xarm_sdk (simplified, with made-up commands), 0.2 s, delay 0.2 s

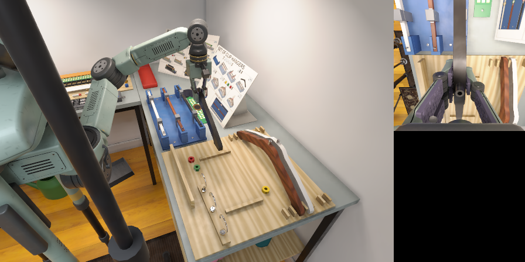R 660 200 230, 0 -1 -100, 100 -4 0, 15. Base. Camera 376 -520 681, 27 73 -63, 93 -37 -3
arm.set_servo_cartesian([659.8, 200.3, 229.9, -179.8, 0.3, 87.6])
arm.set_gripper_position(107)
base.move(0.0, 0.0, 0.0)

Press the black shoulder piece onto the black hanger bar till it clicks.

arm.set_servo_cartesian([667.8, 296.1, 220.3, -179.9, -0.1, 87.7])
arm.set_gripper_position(1)
base.move(0.0, -0.1, 0.0)
